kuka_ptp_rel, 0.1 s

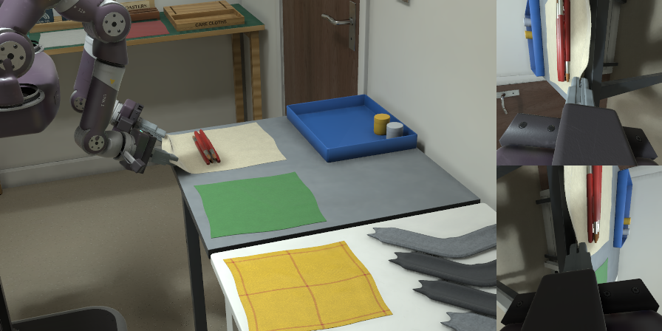R joints -17 39 76 88 0 -84 -90, 394 -86 31, 83 25 -49, 47 14 87, 2. L joints -18 37 80 85 1 -82 -90, 392 82 30, 83 -26 -50, -47 15 -87, 2. Torso joints 758. Base. Camera 204 -1672 766, 21 88 -43, 96 -26 -5

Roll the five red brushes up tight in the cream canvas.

R: PTP_REL {A1 -0.02, A2 -2.49, A3 -1.90, A4 2.50, A5 0.30, A6 4.32, A7 -0.02}
R: GRIP(0.0)
L: PTP_REL {A1 0.12, A2 -2.52, A3 -1.97, A4 2.54, A5 0.08, A6 4.46, A7 -0.03}
L: GRIP(0.0)
